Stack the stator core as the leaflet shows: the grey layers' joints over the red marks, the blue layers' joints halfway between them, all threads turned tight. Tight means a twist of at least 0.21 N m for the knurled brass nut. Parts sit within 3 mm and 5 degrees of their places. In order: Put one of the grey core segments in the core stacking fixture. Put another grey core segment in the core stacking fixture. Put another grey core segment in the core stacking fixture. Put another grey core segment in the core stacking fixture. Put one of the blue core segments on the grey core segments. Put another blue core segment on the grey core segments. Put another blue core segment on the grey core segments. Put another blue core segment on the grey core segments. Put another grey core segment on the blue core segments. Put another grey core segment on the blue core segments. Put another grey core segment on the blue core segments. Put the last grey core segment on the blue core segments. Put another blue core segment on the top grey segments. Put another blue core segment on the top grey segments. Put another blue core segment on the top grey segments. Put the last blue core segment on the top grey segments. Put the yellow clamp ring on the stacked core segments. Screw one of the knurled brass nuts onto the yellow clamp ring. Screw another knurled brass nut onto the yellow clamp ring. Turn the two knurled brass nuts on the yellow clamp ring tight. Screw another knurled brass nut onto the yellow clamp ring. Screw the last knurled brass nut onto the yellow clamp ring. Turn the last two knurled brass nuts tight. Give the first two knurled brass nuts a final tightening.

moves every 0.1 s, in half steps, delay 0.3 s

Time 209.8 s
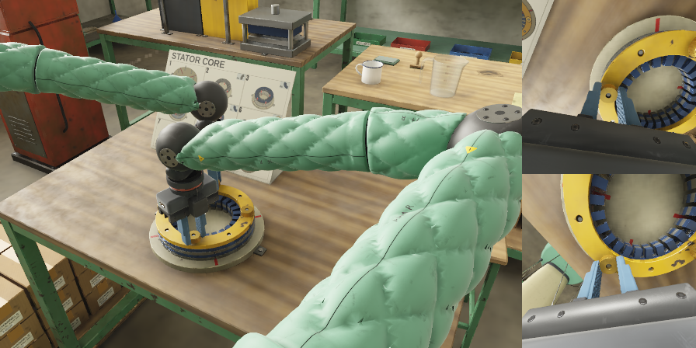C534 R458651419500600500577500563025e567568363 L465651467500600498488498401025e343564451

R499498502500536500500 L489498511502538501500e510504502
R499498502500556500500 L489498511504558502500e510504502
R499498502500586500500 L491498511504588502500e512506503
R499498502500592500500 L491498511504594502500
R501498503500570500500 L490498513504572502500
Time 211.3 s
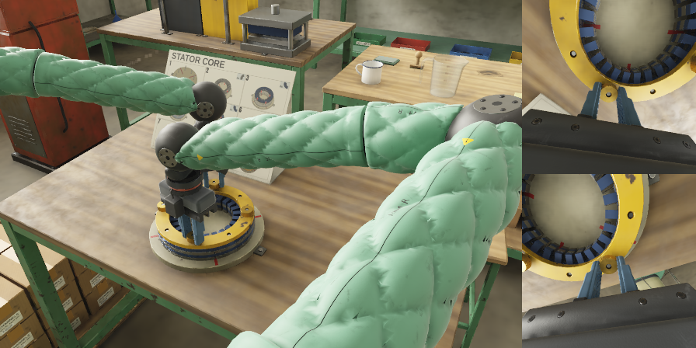C534 R457651419500600500578500438025e566565364 L464651467499600499400499491025e342567451

R502498501501590498500 L499498513505592498500e506512502
R502498501500564500500 L499498513505566498500
R502498501500534500500 L500498511505534498500
L500496511504510500500
hold
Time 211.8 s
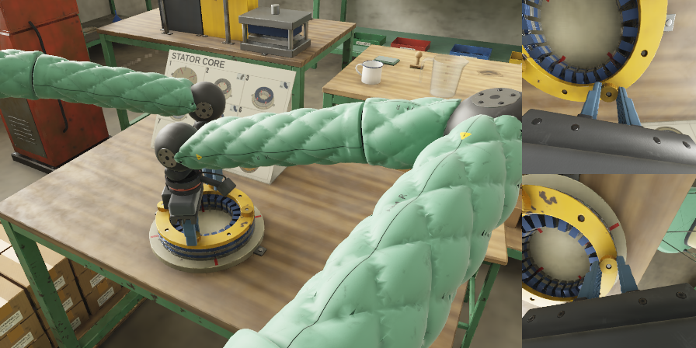C534 R457651420500600500491500400025e565563364 L464651467500600500437500578025e341568451

hold
R504500500500466500513 L501496513504470500513
R504500500501432498500 L500496515504436500500
R504500500501406498500 L500496515504408500500e510500502
R501498498500392500500 L501500503502394501500e514492502
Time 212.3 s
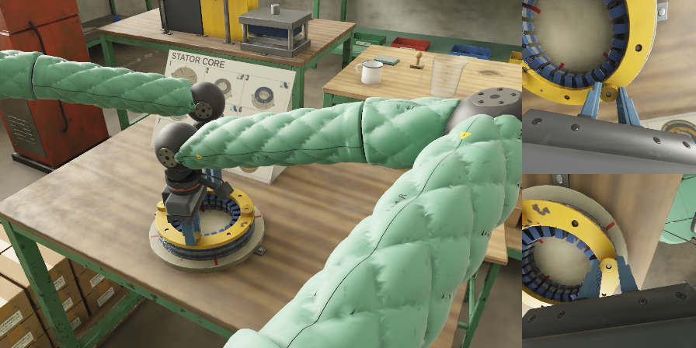C534 R457651420500600500484500401025e565563364 L464651467500600500443500582025e341569451

R500496496500386500500 L500496496502388501500
R500494494502386501500e499512502 L500492494502386501500
R500496494502386501500 L500492496502386501500
R500496496500386500500 L500496496502386501500e518502503
R501500498500386500500 L499500497500386500500e516500502
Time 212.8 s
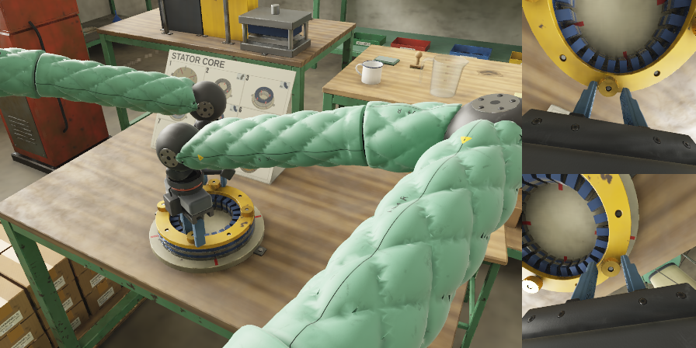C534 R458651420500600500567500425038e566565364 L464651469499600501400499510038e342567451

R500498500500386500500 L501498498500386500500
R501498498500386500500 L502496496500386500500e516498502
R500496496500386500500 L502496496500388500500
R502496496500386500500e499510502 L502496496500386500500e516498502
R502498496500390500500 L502496496500388500500
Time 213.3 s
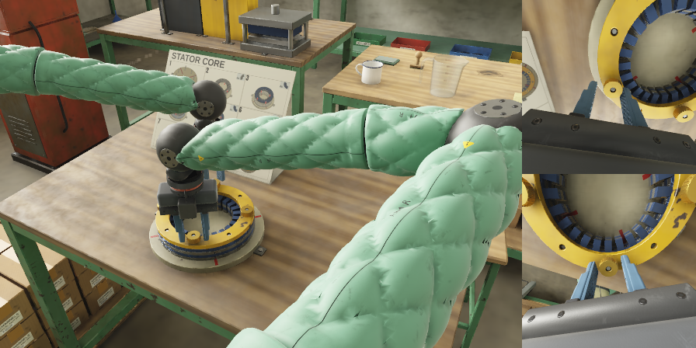C534 R458651420500600500598500518038e567567363 L463651469498600500440499420038e342565451

R501498498500388500500 L503496499500388500500e516498502
R501498498500386500500 L503496499500386500500
R501496498500386500500e499512502 L503496499500384500500e510498502
R501498498499388502500 L501498498500386500500
R499496497499386502500e499510502 L501498498500386500500e514496502
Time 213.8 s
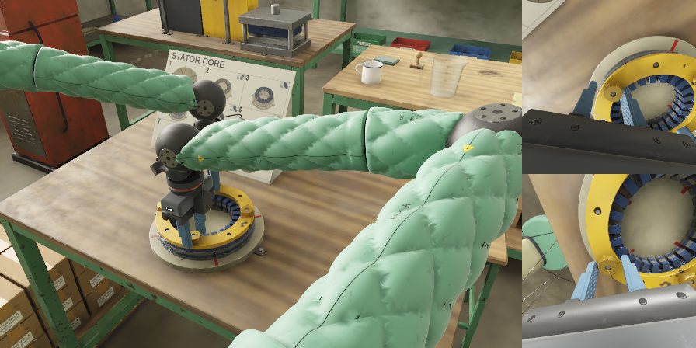C534 R458651420500600500536500593038e567568363 L464651469499600498537498407039e343563451

R500498496500386500500 L502498496500388500500
R502496496502386501500 L502494496502386501500e513492501
R502498496500384500500 L499496497500386500500
R501498498500388500500e498510504 L501496498500388500500e513494501
R499498497500386500500 L501498498500386500500
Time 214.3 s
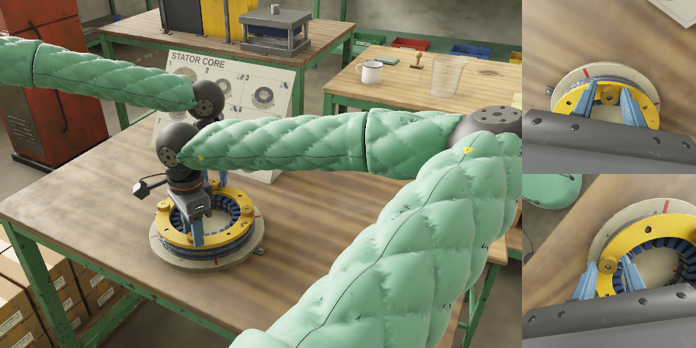C534 R458651420500600499439500579038e567569363 L464651469501600498599499483038e343560450

R501496498500388500500 L503496497500386500500e517488501
R502498496500386500500 L502496496500386500500
R501496498500396500500 L502494496500396500500e517490501
R501496498500414500478 L499498497500414500478
R501496498502450501500 L501496498500450500500
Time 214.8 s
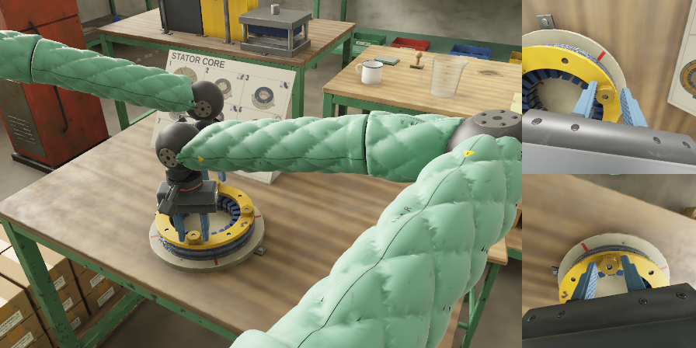C534 R458651420500600499400500491038e567570363 L464651469502600500566499575038e344556450

R501498498502488501500 L503496499500488500500
R503498499500526500500e497500503 L502496501502526501500e509510504
R503498499498556499500 L500496511503556499500
R503500499500584500500 L500496511503582499500e507518505
R503500499500604500500 L500496511503602499500e507520505
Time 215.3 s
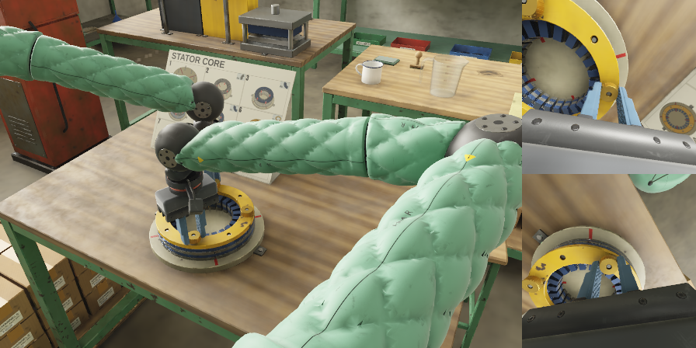C534 R457651420500600500416500446027e567572363 L464651467501600499525500597025e345554449

R503500497500614500500 L501496509503612499500e504526506
R503500497500616500500 L501496509503616499500e504526506
R503500499500618500500 L501496509503618497500e504526506
R501500498500614500500 L501496509503614497500e507522505
R501500498500618500500 L499496508503616497500e507522505
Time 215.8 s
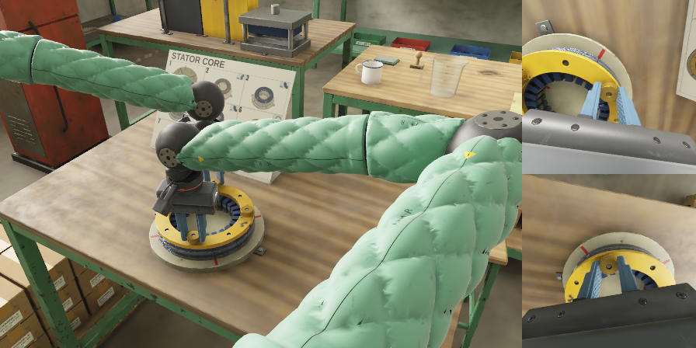C534 R458651420500600500403500524026e567570363 L464651467501600498588500548025e344557450

R501500498500616500500 L499496508503614497500e507520505
R501500498500616500500 L499496508503616497500e507520505
R500500500500616500500 L496496509503616499500e505520504
R500500500498616499500 L496496509503616499500e505522504
R500500500500618500500 L496496509503618499500e505522504
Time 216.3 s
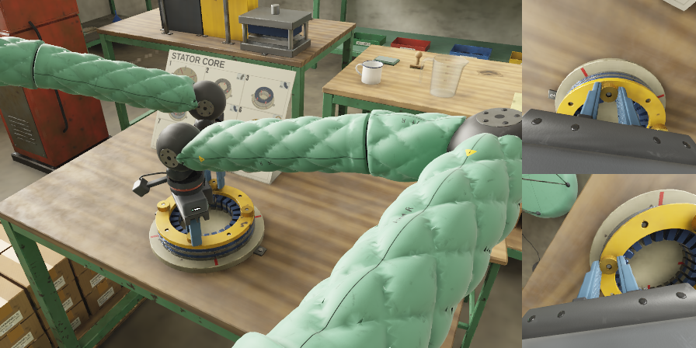C534 R458651420499600500470500595026e567569363 L464651467500600497587498451025e343561451

R500500500500618500500 L496496509503618499500e505520504
R502498501500598500500 L495496511503598499500e507512503
R502498501501568498500 L495496511503566499500
R502498501501548498500 L495496511503544499500
R502498501500542500500 L495496511503540499500
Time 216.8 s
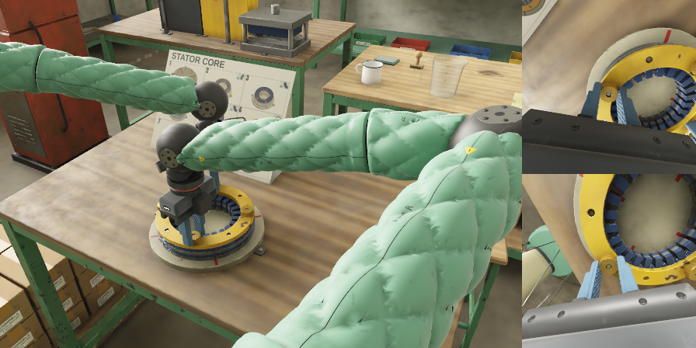C534 R458651419499600500565501576026e567568363 L464651467498600498504498400025e344564451

R502498501500540500500e500500500 L495496513503540499500
R502498501501538498500 L495496513504540502500
R502498501501540498500 L495496513504538502500e510502502
R502498501501540498500 L495496513504538502500e510500502
R502498501500540500500 L495496513504540500500
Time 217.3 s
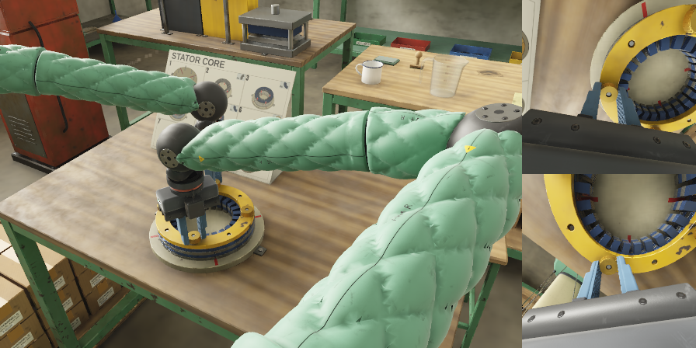C534 R458651419499600500588501548026e567568363 L464651467499600498468498405025e343566451

R502498501500540500500 L495496513504540500500
R502498501500540500500 L495496513504538502500
R502498501500540500500 L495496513504538502500
R502498501501540498500 L495496513504540502500e510504502
R502498501501554498500 L497496514504554500500e510504502
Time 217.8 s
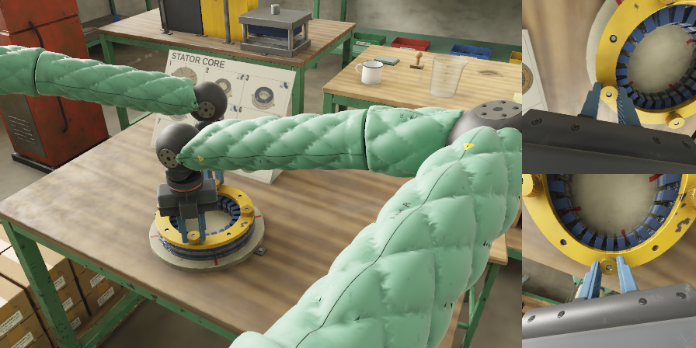C534 R458651420499600500599501516025e566567364 L464651467499600498438498422025e343566451

R502498501500582500500 L497496514504580500500e506508502
R502498501500606500500 L497496514504604500500e506510502
R502498501501614498500 L497496514504614500500e506510502
R502498501501612498500 L497496514504610500500e506514502
R501498498500486500500 L501498498500486500500e512506503
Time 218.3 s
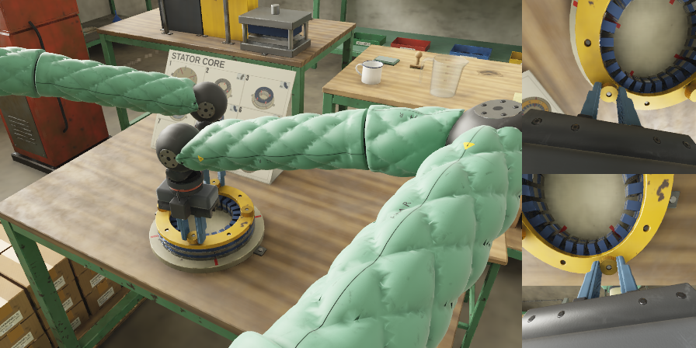C534 R458651420499600500592501461025e566567363 L464651467499600499406498466025e343567451

hold
hold
hold
hold
R499498497502502501500 L501498498502504501500
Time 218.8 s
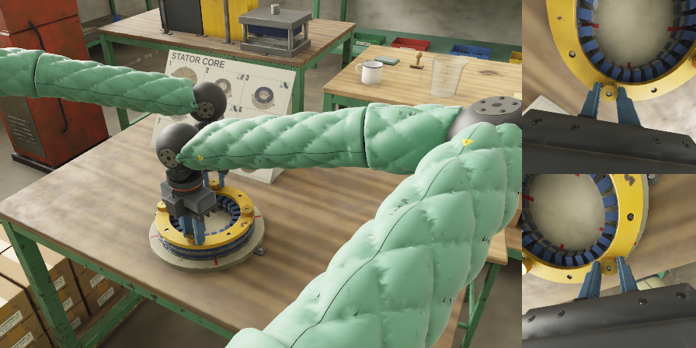C534 R458651420500600500580500439025e566566364 L464651467499600499400499491025e342567451

R499498497502506501500 L501498498503506499500
R499498497502508501500 L501498498503508499500
R499498497500510500500 L501498498503508499500
L501498498503506499500
hold
hold
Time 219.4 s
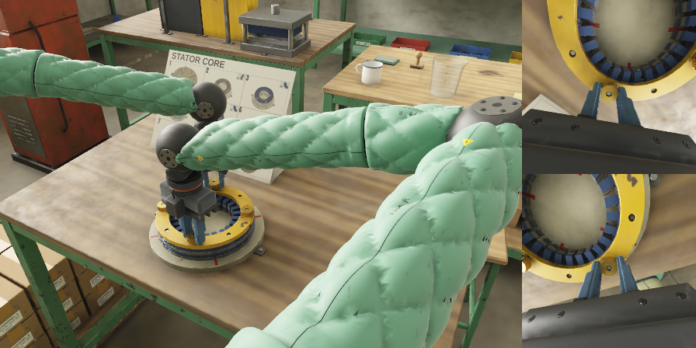C534 R458651420500600500579500438025e566566363 L464651467499600499400499493025e342567451

R499498497500504500519 L501498498501500498513
hold
hold
hold
R502494496501500503500
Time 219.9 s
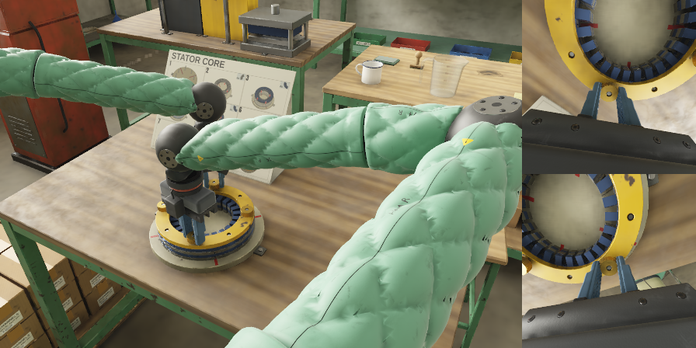C534 R458651420500600500577500437031e566566364 L464651467500600500400500495031e342567451

R502490496
R502474496
R499452497
R499424497
R502402496
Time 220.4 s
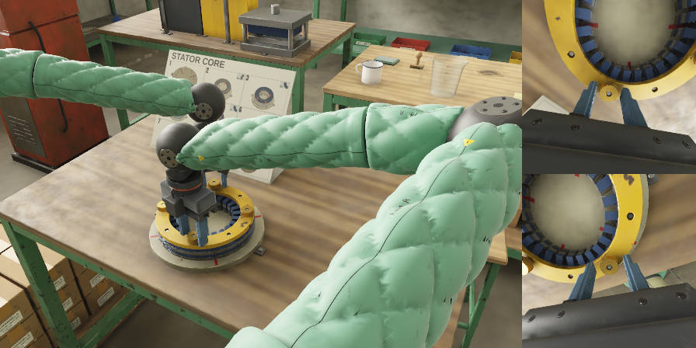C534 R458651420499600500577501436044e567566363 L464651467500600500400500495038e341567451

R502392496e499450487 L501496498502488501500
R502402496 L502496496502464501500
R503418497 L502496496500434500500e512506503
R509446493498500499500 L501498498500408500500e512502503
R524470484 L501498498500392500500e516498502
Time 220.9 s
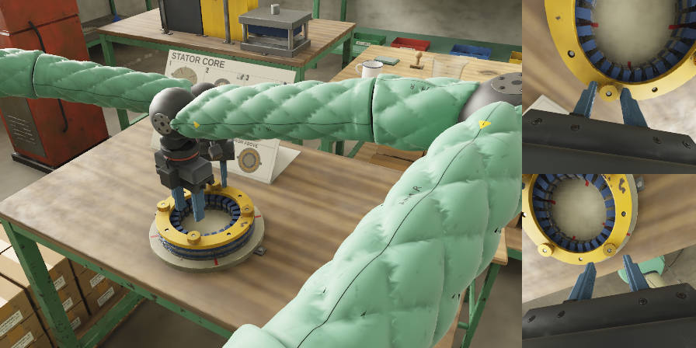C534 R458632420499600501577501436044e567556360 L464651467500600500400500493038e341567451

R548486468 L501498498500386500500
R573494450 L502496496500384500500e516500502
R593496437 L502496496500384500500
R605498429 L502494496502384501500e516496502
R608500428 L499498497500386500500
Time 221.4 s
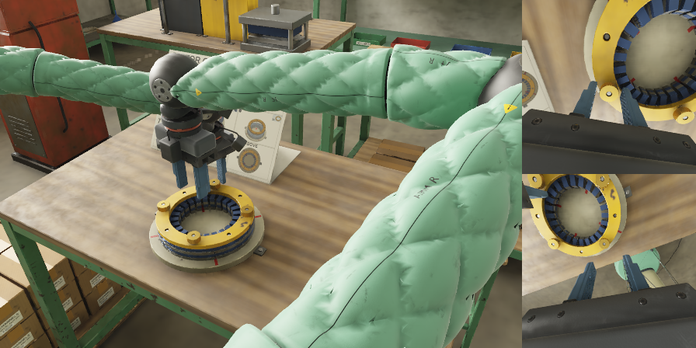C534 R462619417500600500577500436044e571549354 L464652467500600500436500423038e342566451

R604502432e569522390 L501496498500386500500e516498504
R590508440e558524401 L499498497500386500500
R578510448e547524413 L501496498500384500500e519494501
R549510466 L499498497500386500500
R527508481 L498498499500382500500e514496502
